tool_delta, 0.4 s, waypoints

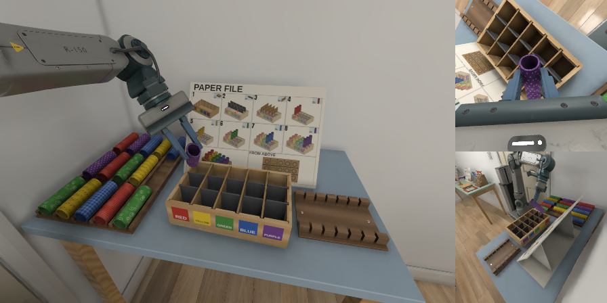R -87 251 405, 50 84 -21, -76 32 -57, 29. Camera 427, 0 54 84, 100 1 0

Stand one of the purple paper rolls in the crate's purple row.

R589451551524543448494
